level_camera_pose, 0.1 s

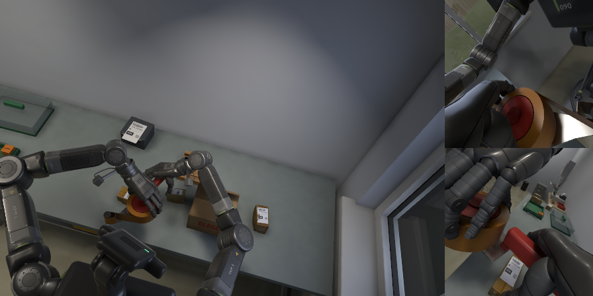R -58 1196 731, -23 95 -20, -97 -20 16, 77, tips 15 1 125, 21 93 126, 4 93 125, -12 94 121, -28 94 108. L -96 1144 630, 6 100 -4, -83 7 55, 96, tips 1 17 119, 22 -108 121, 3 -107 123, -16 -98 121, -33 -87 110. Base. Camera 1387, 13 77 62, 99 -16 0
R486799433477595480403480516077t500500500i500500500m500500500r500500500l500500500 L476786408506600496417507555096t500500500i500500500m500500500r500500500l500500500 B500500500

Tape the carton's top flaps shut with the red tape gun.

R486799433477595480403480516063i501482501m499485500r497483500l496485504 L476786407506600496417507555094t500464507i499514503m500512501r502516501l500499500
